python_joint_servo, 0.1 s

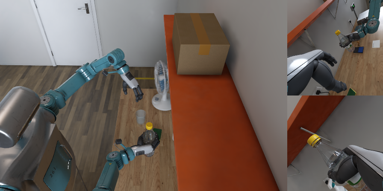R joints 90 6 -110 90 -16 -54 -155, 548 160 443, 34 94 0, 94 -34 0, 18, tips 16 28 122, 21 62 123, 4 60 122. L joints 90 67 -51 98 97 -91 -2, 440 341 528, 0 0 -100, -81 58 0, 68, tips 15 -5 125, 24 -89 125, 7 -89 125. Torso joints 543. Camera 532 -504 1324, -3 73 -68, 100 3 -1
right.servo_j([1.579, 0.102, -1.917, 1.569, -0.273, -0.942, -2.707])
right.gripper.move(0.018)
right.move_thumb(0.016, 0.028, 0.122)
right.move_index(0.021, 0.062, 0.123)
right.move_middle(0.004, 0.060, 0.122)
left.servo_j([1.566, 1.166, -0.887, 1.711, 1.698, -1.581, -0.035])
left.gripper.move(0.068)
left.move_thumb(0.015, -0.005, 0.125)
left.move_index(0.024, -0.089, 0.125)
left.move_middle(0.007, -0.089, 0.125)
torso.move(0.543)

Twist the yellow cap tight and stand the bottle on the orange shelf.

right.servo_j([1.582, 0.100, -1.922, 1.568, -0.265, -0.940, -2.707])
right.gripper.move(0.003)
right.move_thumb(0.019, 0.041, 0.119)
right.move_index(0.020, 0.052, 0.120)
left.servo_j([1.560, 1.163, -0.884, 1.712, 1.696, -1.581, -0.033])
left.gripper.move(0.069)
left.move_middle(0.006, -0.089, 0.125)
torso.move(0.564)
